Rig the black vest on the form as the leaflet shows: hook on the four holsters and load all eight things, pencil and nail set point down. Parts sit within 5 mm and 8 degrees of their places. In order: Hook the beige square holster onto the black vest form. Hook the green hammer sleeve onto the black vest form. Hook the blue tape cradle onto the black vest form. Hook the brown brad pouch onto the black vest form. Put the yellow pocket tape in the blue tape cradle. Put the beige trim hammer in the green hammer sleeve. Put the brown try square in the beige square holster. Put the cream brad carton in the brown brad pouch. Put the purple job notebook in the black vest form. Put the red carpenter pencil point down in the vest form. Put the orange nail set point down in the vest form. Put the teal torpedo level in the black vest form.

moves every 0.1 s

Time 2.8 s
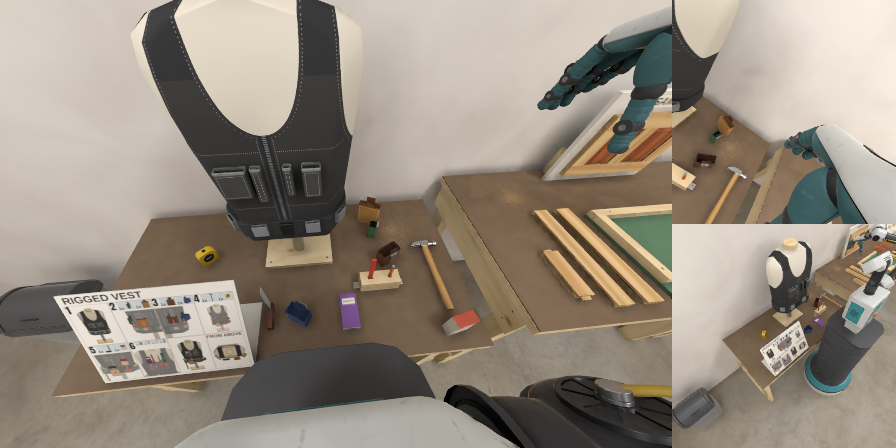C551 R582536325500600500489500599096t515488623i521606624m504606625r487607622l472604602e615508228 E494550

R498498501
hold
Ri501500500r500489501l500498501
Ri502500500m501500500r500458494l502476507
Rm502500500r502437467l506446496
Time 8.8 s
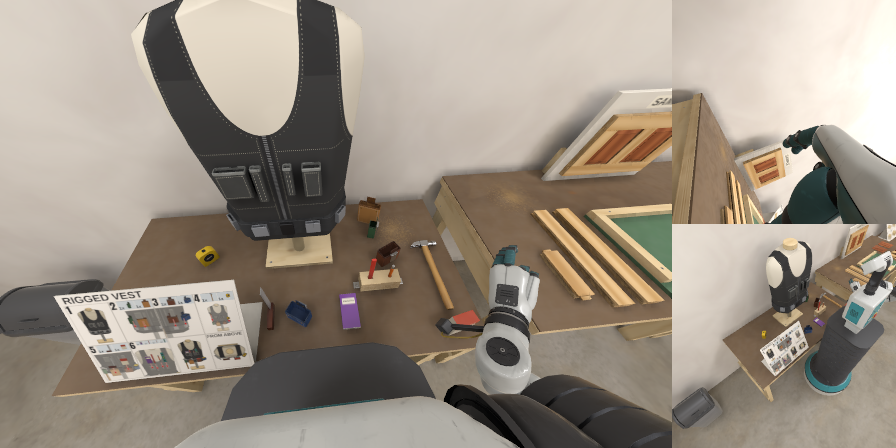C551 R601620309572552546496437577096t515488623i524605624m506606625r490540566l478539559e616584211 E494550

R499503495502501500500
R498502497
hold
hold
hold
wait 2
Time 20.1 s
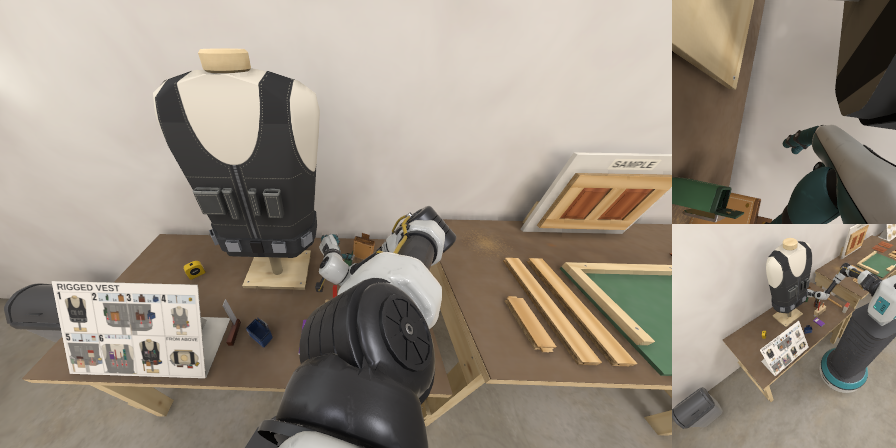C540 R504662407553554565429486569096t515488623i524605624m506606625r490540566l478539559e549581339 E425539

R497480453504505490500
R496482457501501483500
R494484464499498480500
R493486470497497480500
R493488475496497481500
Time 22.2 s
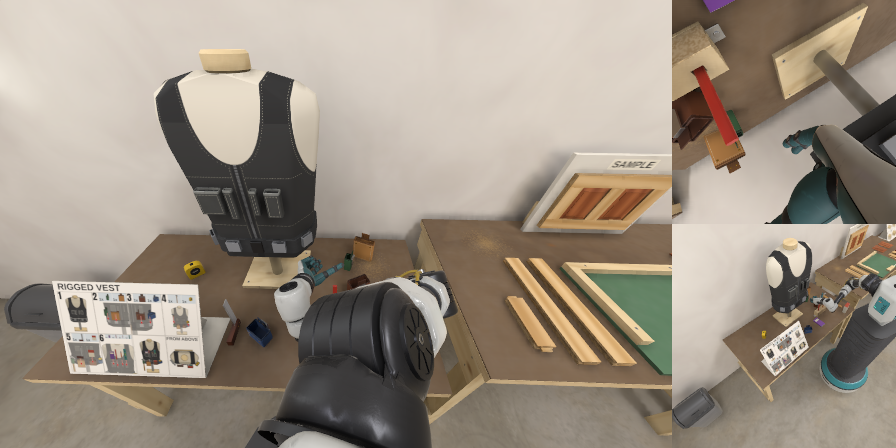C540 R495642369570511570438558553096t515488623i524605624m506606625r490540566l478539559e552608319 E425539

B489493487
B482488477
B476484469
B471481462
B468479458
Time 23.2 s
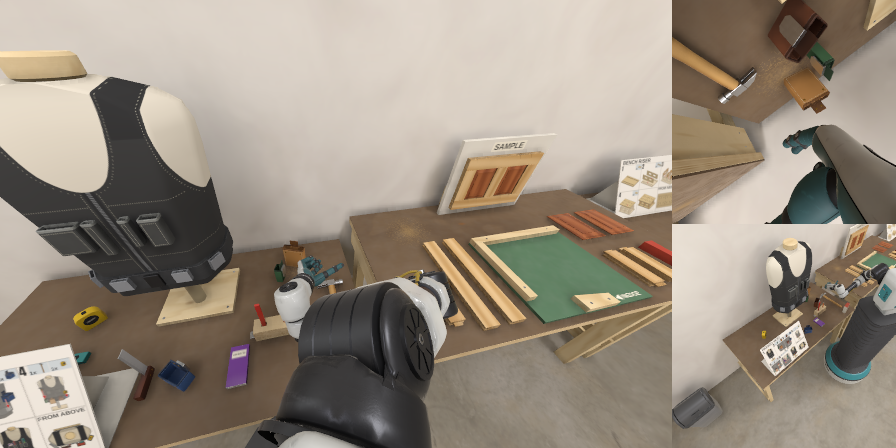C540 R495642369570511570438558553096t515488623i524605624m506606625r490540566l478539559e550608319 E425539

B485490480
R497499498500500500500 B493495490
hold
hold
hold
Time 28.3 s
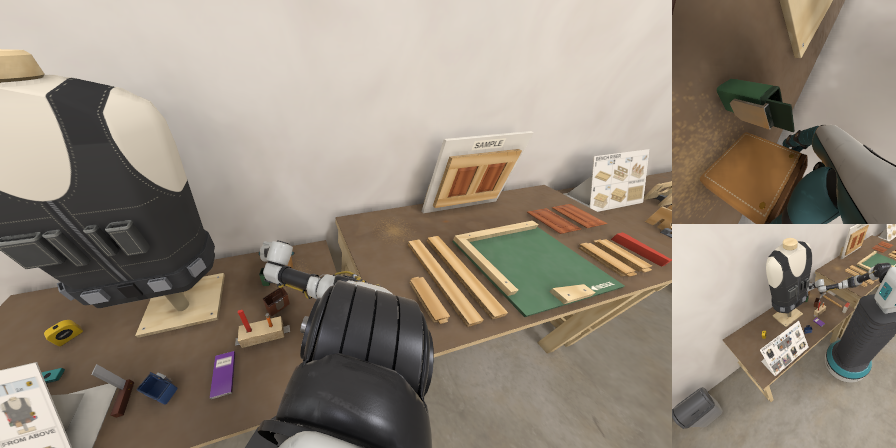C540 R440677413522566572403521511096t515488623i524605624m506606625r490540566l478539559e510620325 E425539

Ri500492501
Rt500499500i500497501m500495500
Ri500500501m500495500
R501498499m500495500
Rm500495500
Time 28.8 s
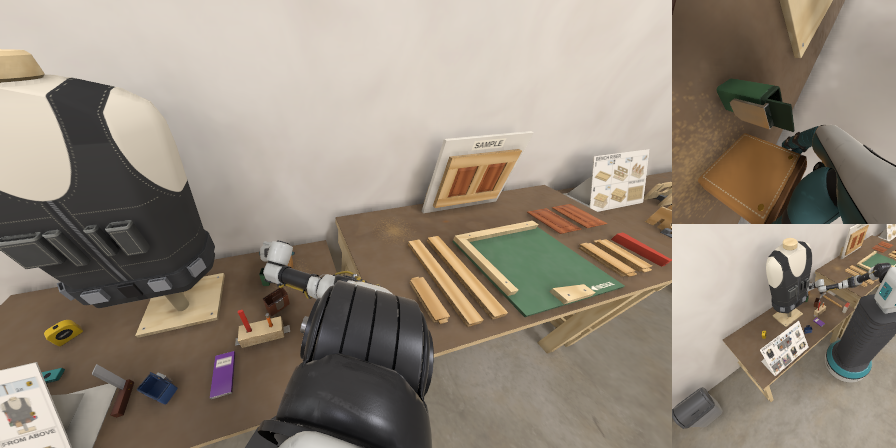C540 R441677413522566572403521511096t515487623i524603625m506598625r490540566l478539559e510620325 E425539

Rt500510503i500498501m500498500
Rt500522505i499493502m500494501r500500498l501501498
Rt500533505i499487503m500488500r500500497
Rt501534503i499484503m500483499r500500497l501501497
R500498499t502532503i499483503m500482499r500500497
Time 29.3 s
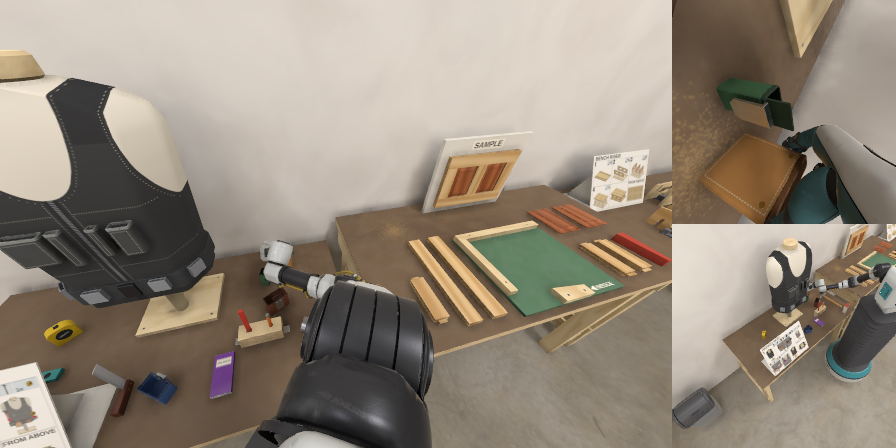C540 R441677413522566572403521511092t514493624i524603625m506599625r490540563l479540557e510620325 E425539

R499493499i499483503r500500497l500500498
R499486499r500500497l500500498
R499481499
R500481499m500482499r500500497l500501498
R500487499
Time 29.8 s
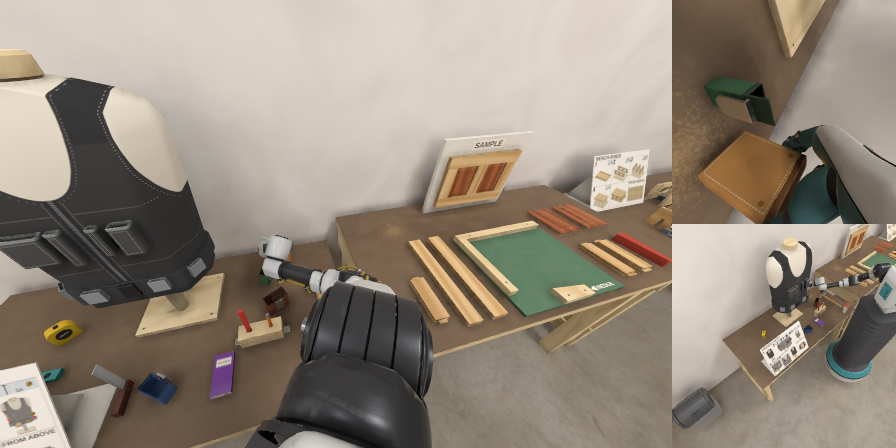C540 R440671413522565572403521511092t516494625i524602625m506599625r490540559l479541553e513617327 E425539

Rt500529502i499483503r500501498l500501498
R500498499
hold
Rr499501499l500501499
R499494502
R497488509500500501500
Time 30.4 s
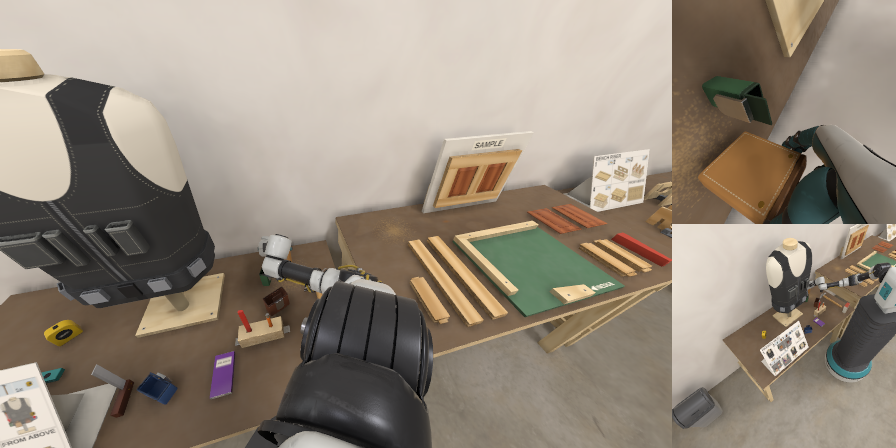C540 R440670413522566572403521511091t516494624i523602625m506599625r490541557l478542551e513617327 E425539

R494482515501501501500t499529502i500483503r500501499
R492478520502501502500
R492477520
R493479518501500502500
R495484512
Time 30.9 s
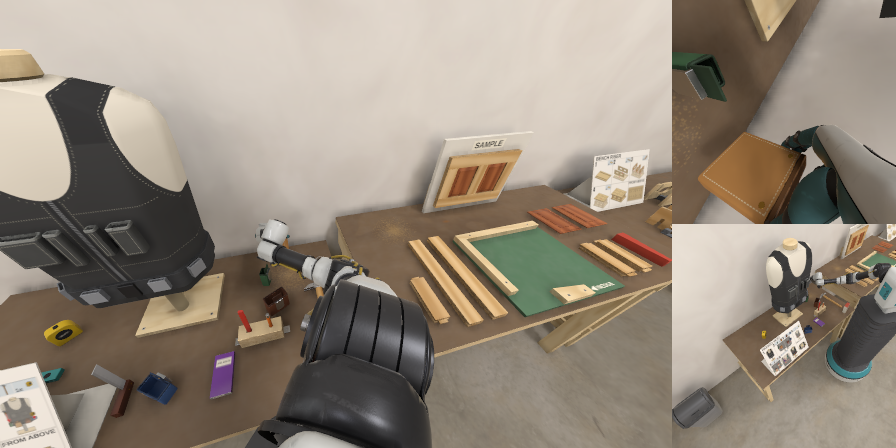C540 R437661423521565573402518512091t515494624i524602625m507599625r490542556l478542551e507613332 E425539

R498491504
hold
hold
Rt501528502r500501500
R500498499
hold
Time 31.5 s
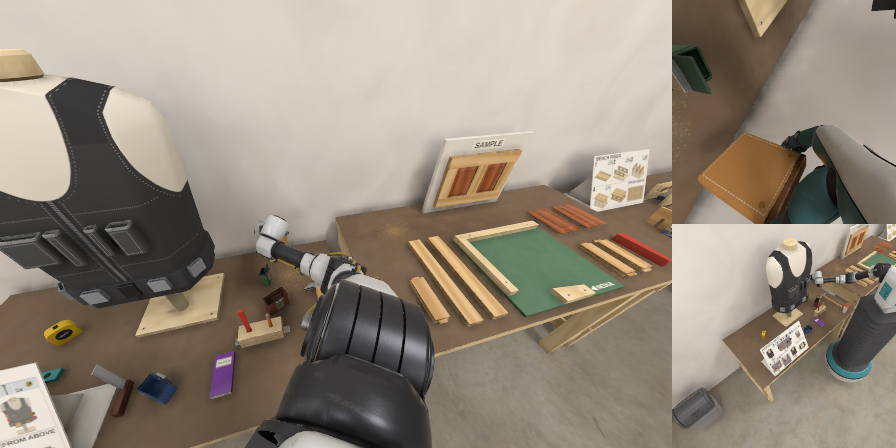C540 R436659425521565573402517512091t515494624i524602625m507599625r490543556l478542551e506612332 E425539

B498503500
B493513499
B487524498
B485529498
B487524499
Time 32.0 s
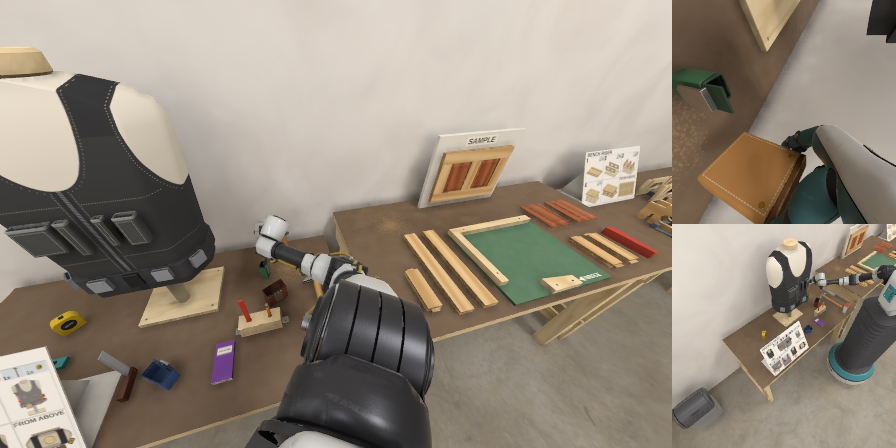C540 R436658424521565573402517512091t515494624i524602625m507599625r490543556l478542551e506612334 E425539

B493512499
hold
hold
hold
hold
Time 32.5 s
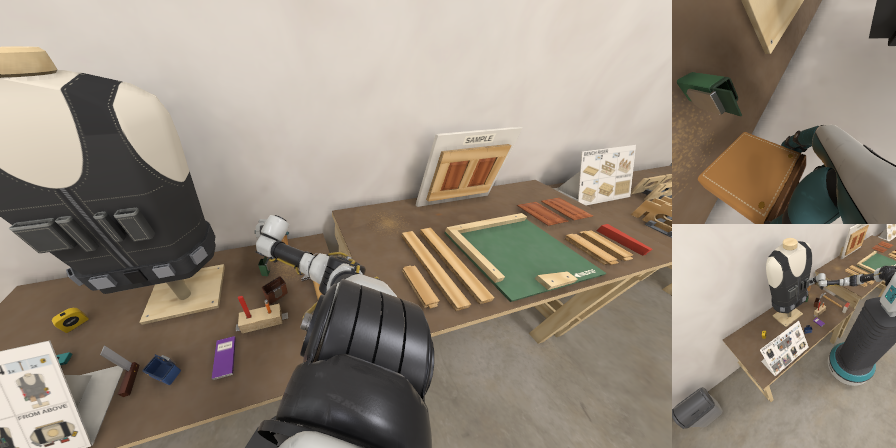C540 R436660425521566573402517512091t515494624i524602625m507599625r490543556l478542551e506612331 E425539

hold
Rt502527503m499482500
hold
hold
hold
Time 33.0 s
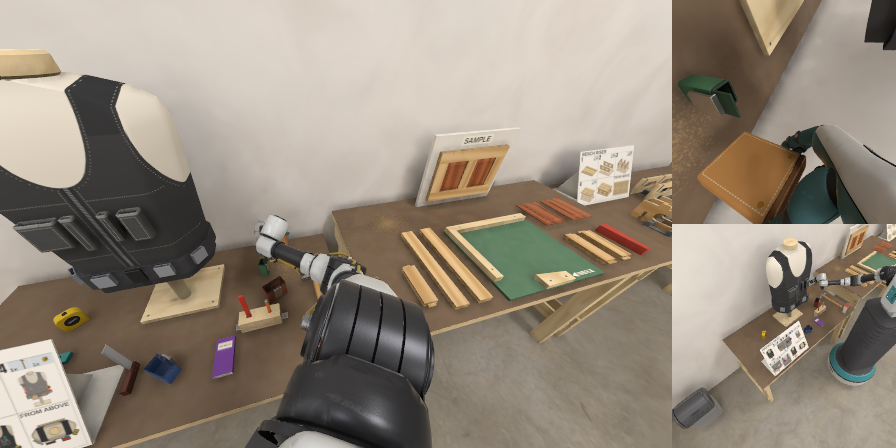C540 R436659425521565573402517512092t517492624i524601626m506598626r490543556l478542551e506612333 E425539

hold
R497490490502498498500
R494482481505495495500t499528503m499483499
R491474472506492493500
R489470464506491492500
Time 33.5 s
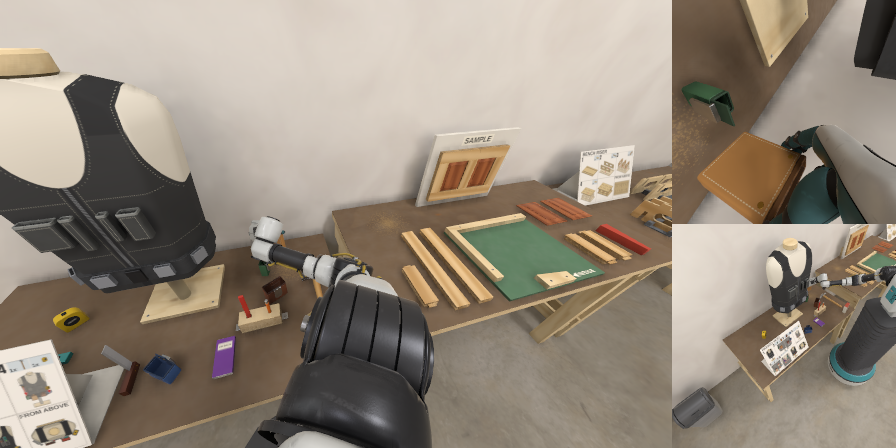C540 R433652417519559579403524505092t516492624i524601626m506598626r490543556l478542551e510612332 E425539

R487470456505490492500
R486474451504490493500
R486479448502490494500
R486483446501490494500
R486487446499490495500
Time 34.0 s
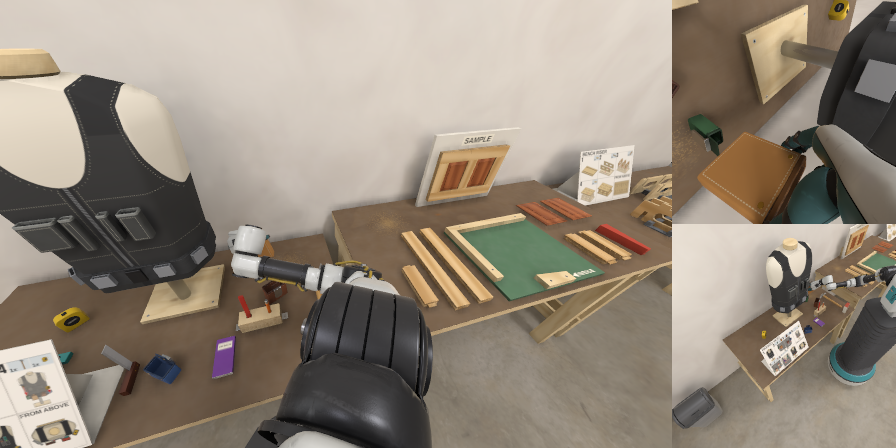C540 R426640391510552585407535489092t516492624i524601626m506598626r490543556l478542551e516615329 E425539

R485490445498490496500
R484491445497490498500
R482491445497491499500
R479490448496492500500t498528503i499483503
R475489449495492501500
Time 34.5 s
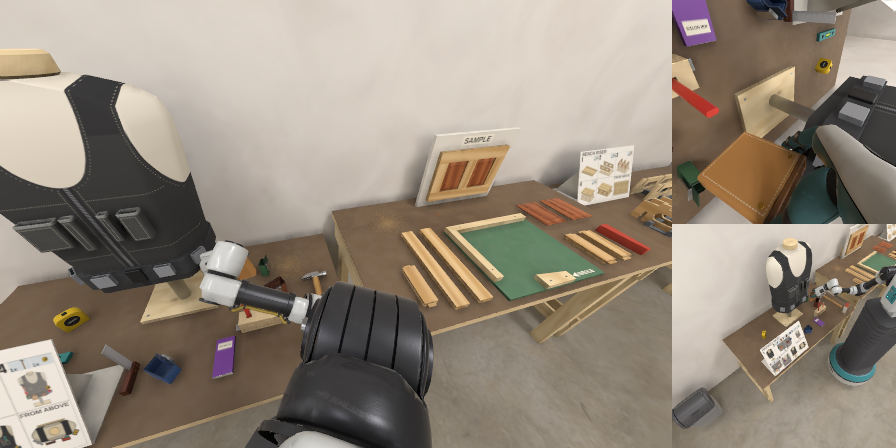C540 R416636364497557582411536472092t515492624i524601626m506598626r490543556l478542551e509627315 E425539

R470487453495493503500
R466486457495495504500
R461484460495496505500
R459484465495497504500
R456482470496499504500
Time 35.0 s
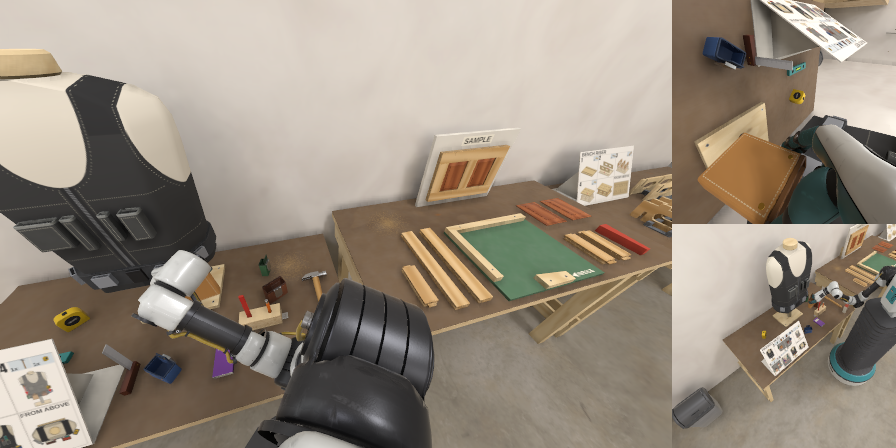C540 R397629343487563576411527462092t514492624i524601626m506598626r490543556l478542551e485633292 E425539

R454481474496500504500
R451481477497500504500
R450481481498501504500t501528503
R449480484499501503500
R449480487499502502500
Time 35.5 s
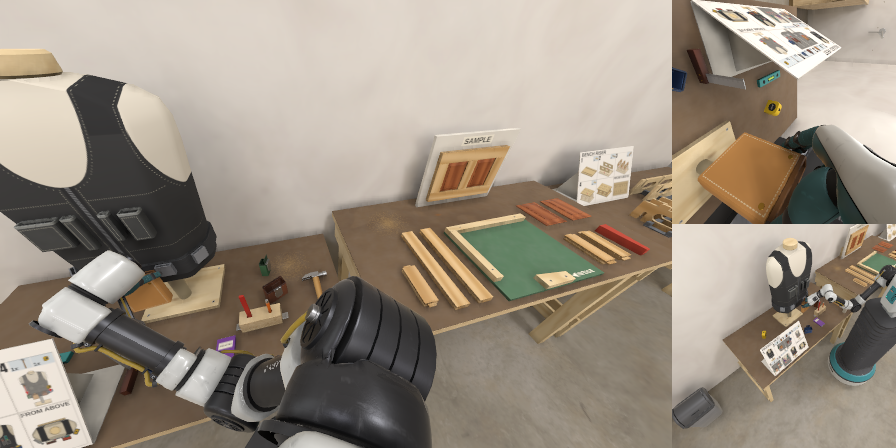C540 R371620333485566574409520463092t515492624i524601626m506598626r490543556l478542551e461623279 E425539

R449481491500502502500
R449482495501503502500
R456486499502504501500
R465490503502504500500
R476494506502503500500
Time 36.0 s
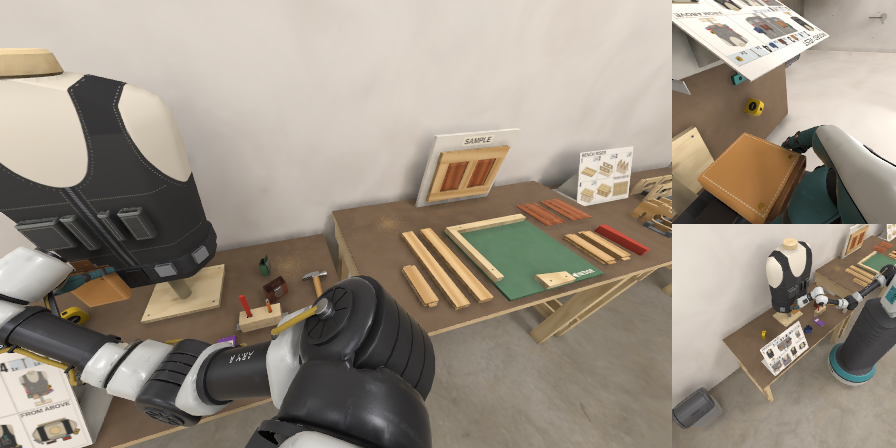C540 R348614332489565576407521469092t515492624i524601626m506598626r490543556l478542551e443606278 E425539

R486496508502503500500
R494499506
hold
hold
hold
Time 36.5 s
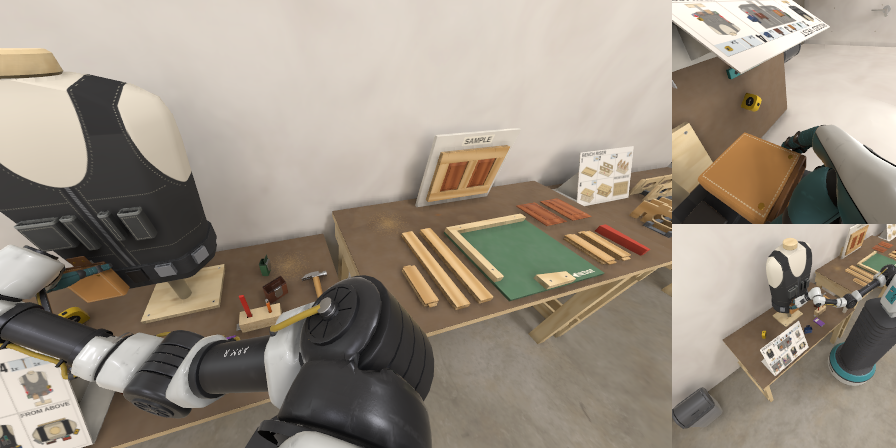C540 R345614335491564577406521471092t515492624i524601626m506598626r490543556l478542551e440602279 E425539

hold
hold
R501497498
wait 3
R501499500t501527503
R501500502499501500500
R501501502
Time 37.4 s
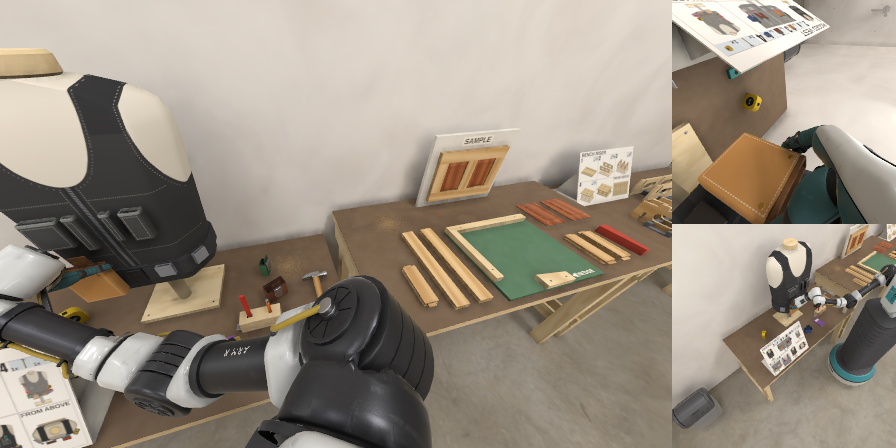C540 R345614335491564576406521472092t515492624i524601626m506598626r490543556l478542551e440602280 E425539

R500502501
R501503500
R501503499
R501503499
R501504499
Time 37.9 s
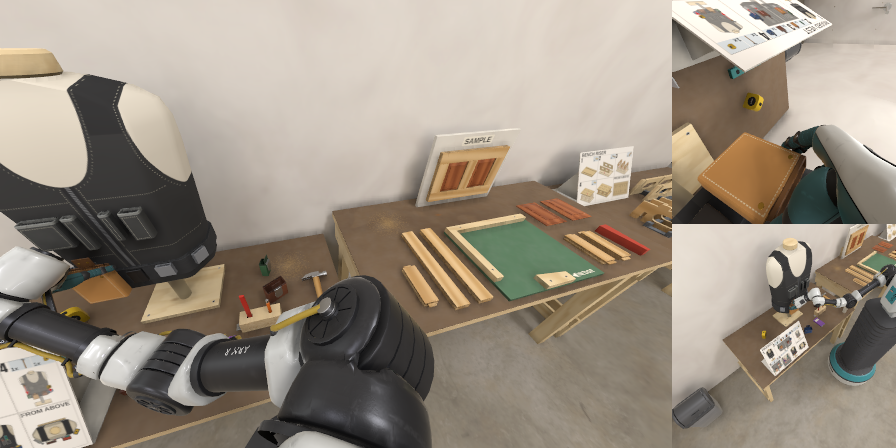C540 R345617336492564576406521472092t515492624i524601626m506597626r490543556l478542551e441602280 E425539

R501504499
R501504499
R501504499
R501503499
R501503499
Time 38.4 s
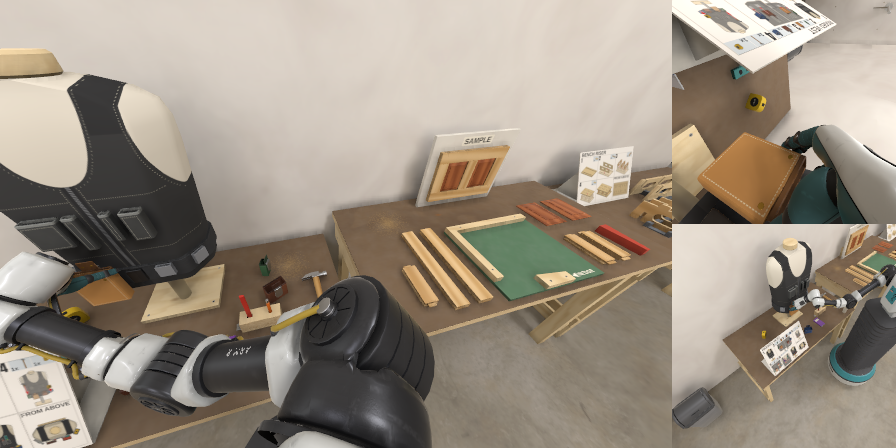C540 R345620336492564576406521472092t515492624i524601626m506597626r490543556l478542551e441603280 E425539

R501504499
R501504499
R501503499
R501503499
R500504499
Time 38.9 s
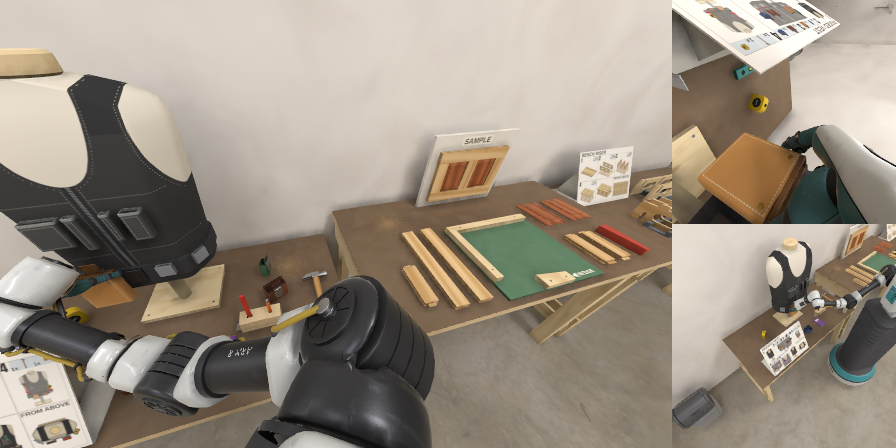C540 R345623336492564576406521472092t515492624i524601626m506597626r490543556l478542551e442604280 E425539

R500504499
R501503499
R501503499
R501504499
R501504499
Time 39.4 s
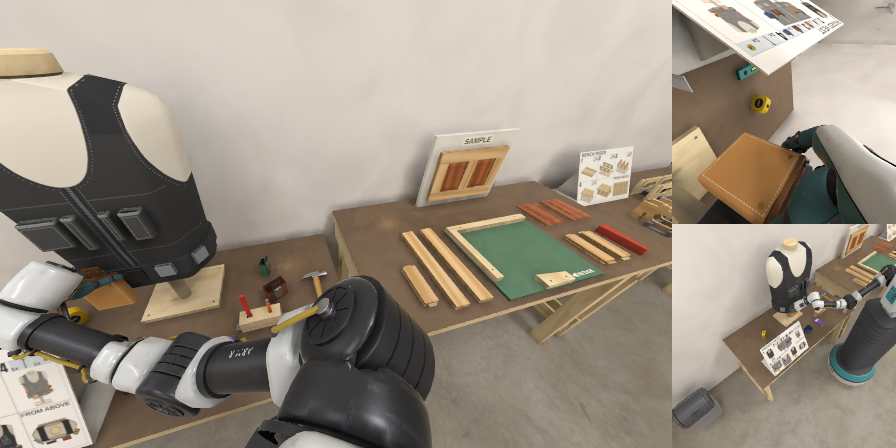C540 R345626336492564576406521472092t515492624i524601626m506597626r490543556l478542551e442605280 E425539

R501504499
R501503499
R501504499t499526503i499483503
R501503499
hold
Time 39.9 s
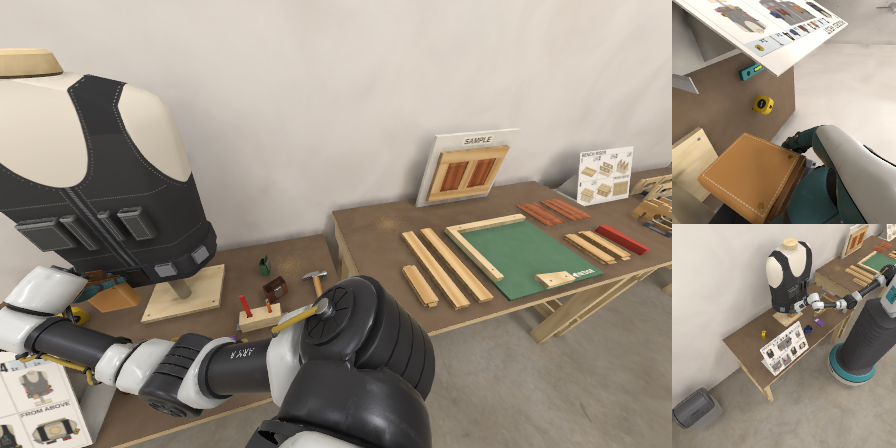C540 R345628336491564576406521472092t515492624i523601626m506597626r490543556l478542551e443606280 E425539

hold
Rt500520503i500487503m500488500
Rt500507501i500496501m500496500
Rt500499500i500501500m500501500
R501498499t500498499i500502499m500503500
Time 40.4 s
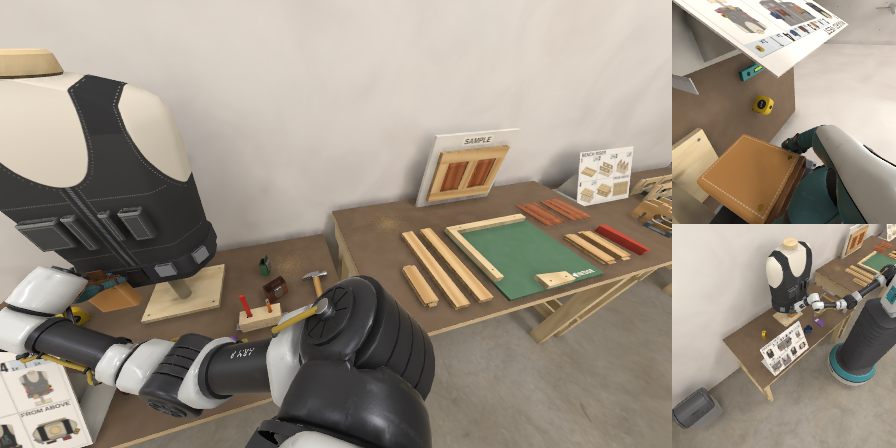C540 R345629336491564576406521472096t515488623i524602626m506598626r490543556l478542551e443606280 E425539

Rt500497499i500503499m500506500
Ri500503499m500508500r500499502l501498503
Rt500499500i500504499r500498506l500499503
Ri500504499r500499504l500499504
Ri500502499l500499502
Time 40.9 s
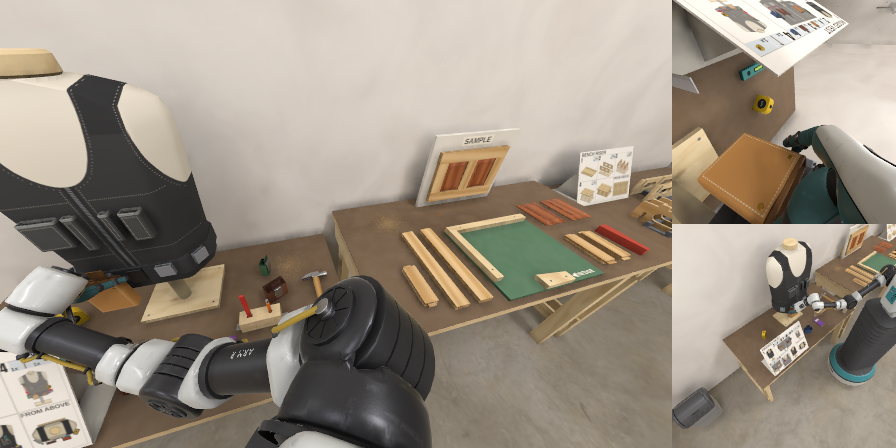C540 R345628336492564576406521472096t515487623i524606624m506607626r490541561l478541555e443606280 E425539

Rt500501500r500500502l500500502
Ri500501500l500500502
Rr500500502
Rt501502501r500500502l500500502
Rt501503502r500500502
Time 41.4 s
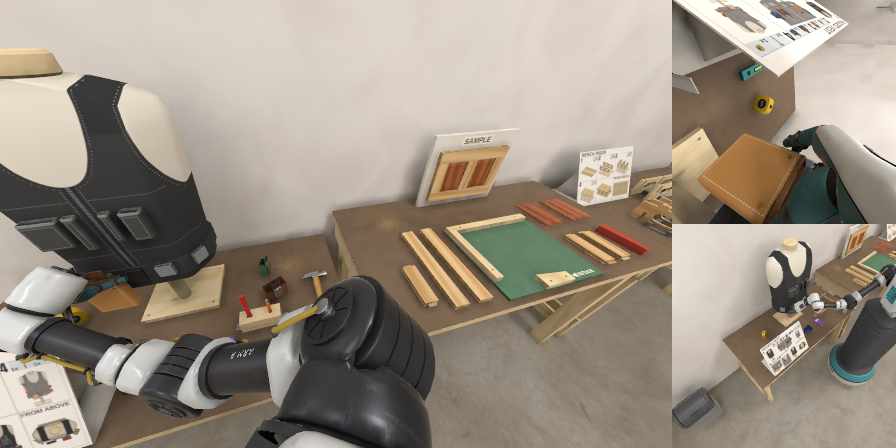C540 R345628336492564576406521472096t515487623i524606624m506607626r490541564l478540558e443606280 E425539

R500497497r500500502
R501492492l501499501
R502487486t500499500r500499501
R504483481r500499501
R504482479
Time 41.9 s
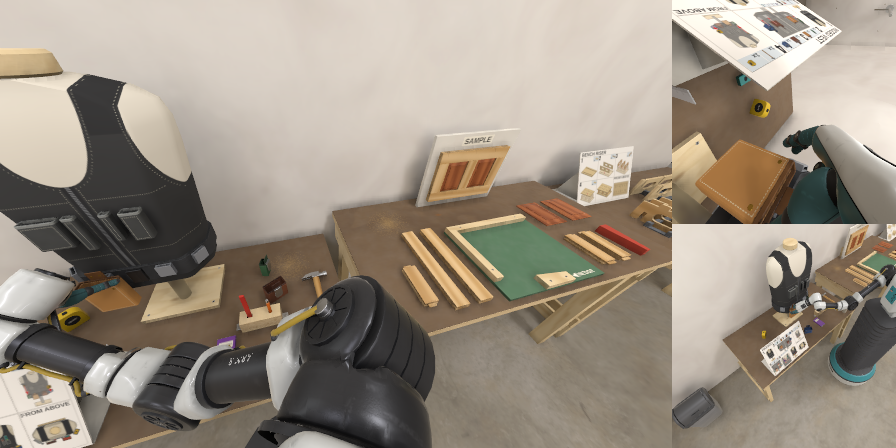C540 R346623330491564576406520472096t515488623i524606624m506607626r490540566l479539559e443606277 E425539

R502487487
R501494494
hold
hold
hold
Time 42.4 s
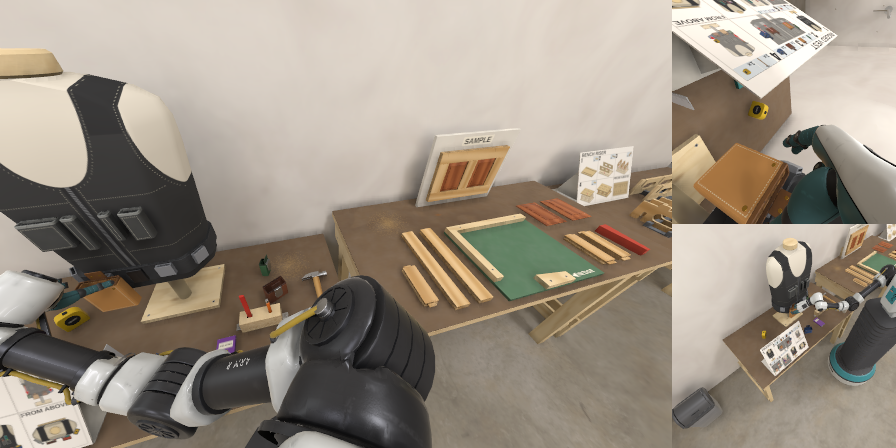C540 R346622328491564576406521472096t516488623i524606624m506607626r490540566l479539559e443606274 E425539

R507501495497499502500t499511501i500485501m501488499
R515506491494499504500
R527516491492501506500t500514501i500488500m500489500
R535524494491504507500t500511500i500496500m500489500
R541531499491507507500t500505500i500495500m500495500
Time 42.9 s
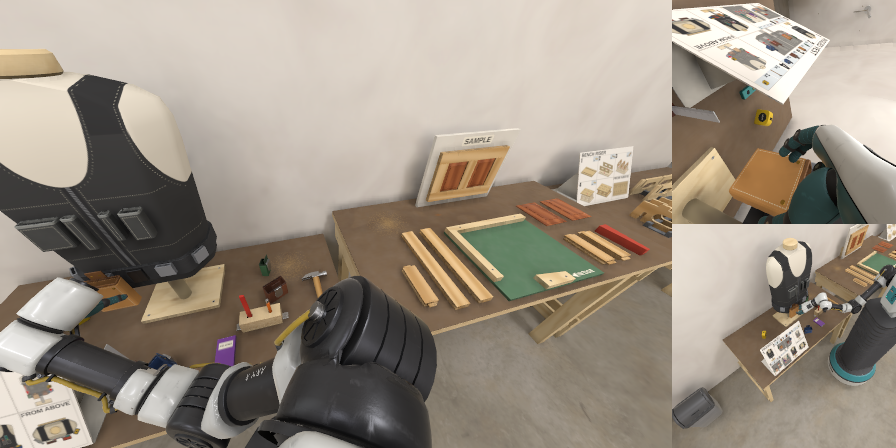C540 R358630325487572568404508473069t515505625i524589625m506589625r490540566l479539559e452617272 E425539

R542532504492509507500t500504500m500495500
R543533508492512508500t500504500m500499500
R541532512492513508500t501512500i500495501m500495500r500500498l500500498
R539530517492514508500t500502500i500498500m500498500r499500500l500499500
R537528520492515508500t500497500i500501500r500500501l500500501
